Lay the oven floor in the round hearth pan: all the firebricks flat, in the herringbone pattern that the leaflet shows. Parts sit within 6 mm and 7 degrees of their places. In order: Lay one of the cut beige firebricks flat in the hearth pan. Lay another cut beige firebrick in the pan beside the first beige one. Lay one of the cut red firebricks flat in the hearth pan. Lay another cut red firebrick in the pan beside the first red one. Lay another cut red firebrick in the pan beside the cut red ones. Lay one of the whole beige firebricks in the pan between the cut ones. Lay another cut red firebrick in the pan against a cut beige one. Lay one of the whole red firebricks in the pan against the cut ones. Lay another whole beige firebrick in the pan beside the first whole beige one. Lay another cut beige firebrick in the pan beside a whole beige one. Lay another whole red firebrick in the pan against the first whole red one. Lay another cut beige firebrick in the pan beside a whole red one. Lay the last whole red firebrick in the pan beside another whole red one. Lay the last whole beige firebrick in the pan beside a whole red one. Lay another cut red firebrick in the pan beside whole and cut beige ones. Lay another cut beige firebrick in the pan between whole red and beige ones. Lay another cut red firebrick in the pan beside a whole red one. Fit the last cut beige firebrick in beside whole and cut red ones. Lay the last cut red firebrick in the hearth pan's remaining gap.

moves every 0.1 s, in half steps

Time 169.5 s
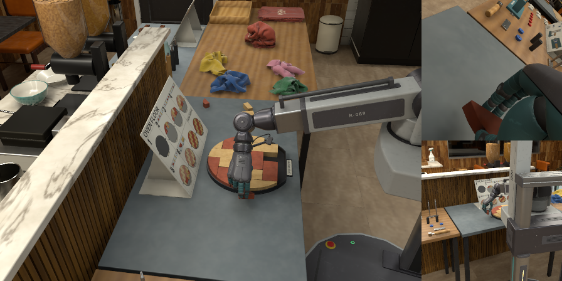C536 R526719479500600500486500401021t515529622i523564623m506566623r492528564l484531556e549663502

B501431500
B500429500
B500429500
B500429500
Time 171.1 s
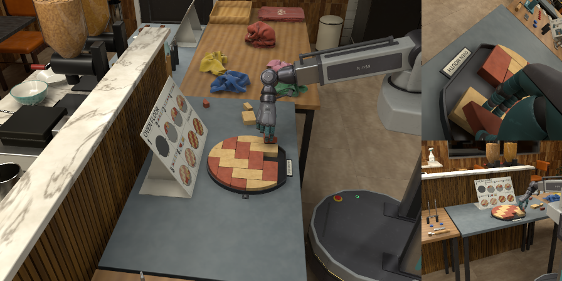C536 R555719554500600500486500401021t514529622i523564623m506566623r492528564l483531556e579663580

Rt500519493i499493498m500486494
Rt500514496i499495499m500488496
Rt500515495m500488495
hold
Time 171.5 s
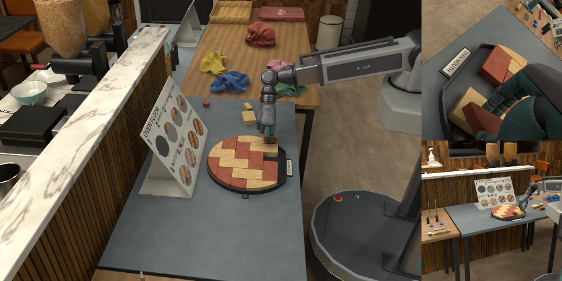C536 R555719554500600500486500401022t514528622i523564623m507566623r492528564l483531556e579663580

hold
R502502506500504500500
R503504510500510500500
R503504512500512500500
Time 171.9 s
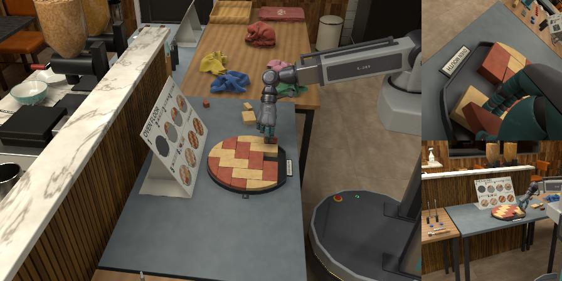C536 R555720555500600500482500402022t514528622i523564623m507566623r492528564l483531556e580663581

R505504512500512500500
R505504512500512500500
R503504512500510500500
R502506508500506500500
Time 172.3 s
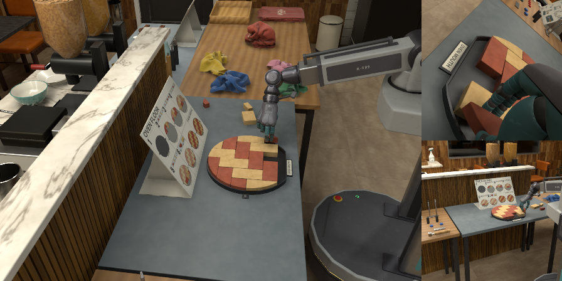C536 R556721557500600500475500403022t514528622i523564623m507566623r492528564l483531556e583664582

R500510504
R500512502t502515495
R500514502
R500510502
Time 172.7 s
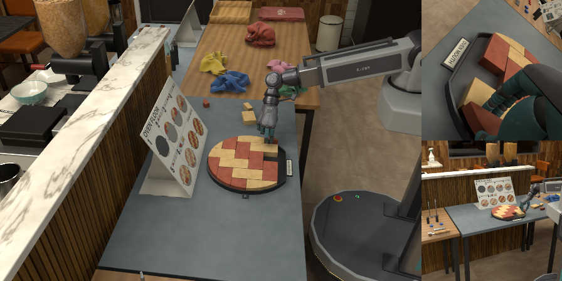C536 R556724557500600500474500404022t515528622i523564623m507566623r492528564l483531556e584666583

R498506502
hold
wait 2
Rt500508498i500498499m499494498r500500499
Rt499500500i499500500m500501500r500500501l501500500
